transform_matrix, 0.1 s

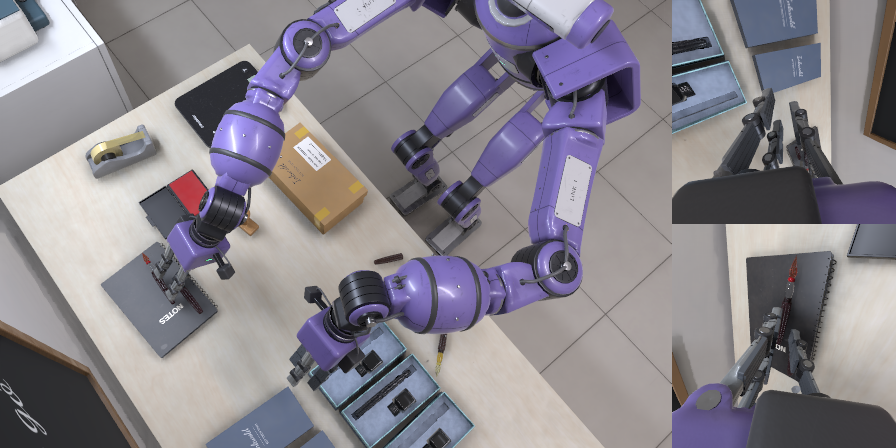R 918 -58 53, 56 -7 -83, -82 7 -56, 18. L 834 271 166, 49 2 -87, 87 0 49, 18. Camera 947 404 1279, -28 -27 -92, -78 62 6
right matrix: -0.098 -0.823 0.559 0.918 -0.995 0.071 -0.070 -0.058 0.018 -0.563 -0.826 0.053; gripper: 0.018
left matrix: -0.012 0.870 0.493 0.834 1.000 0.001 0.023 0.271 0.019 0.493 -0.870 0.166; gripper: 0.018

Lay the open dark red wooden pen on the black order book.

right matrix: -0.098 -0.826 0.556 0.890 -0.995 0.071 -0.070 -0.064 0.018 -0.560 -0.828 0.080
left matrix: -0.013 0.870 0.492 0.834 1.000 0.001 0.025 0.271 0.021 0.492 -0.870 0.166
